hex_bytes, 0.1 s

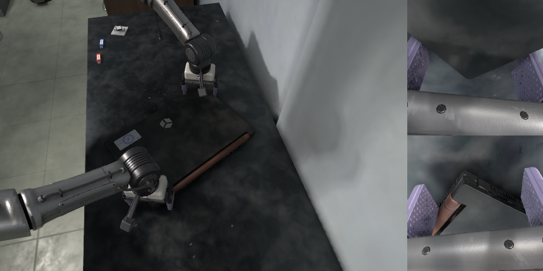R -138 724 299, 0 100 0, -99 0 10, 94. L -11 730 709, 0 100 0, -99 0 11, 94. Base. Camera 755, 0 82 58, 100 0 0

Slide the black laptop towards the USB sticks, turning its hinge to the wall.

800800800800800800000800800800800800800000800800800
